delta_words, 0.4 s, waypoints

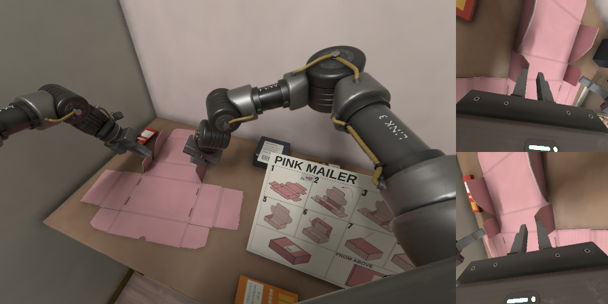R -112 502 445, -36 87 34, 89 43 -16, 20. L -304 502 480, 46 87 18, 89 -43 -17, 20. Base. Camera 591, 0 72 70, 100 0 0

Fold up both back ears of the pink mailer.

R left 25 down 33 away 5 tipaway 1 tipleft 4 open 1 L right 26 down 32 near 4 tipnear 1 tipright 4 open 1 B500500500
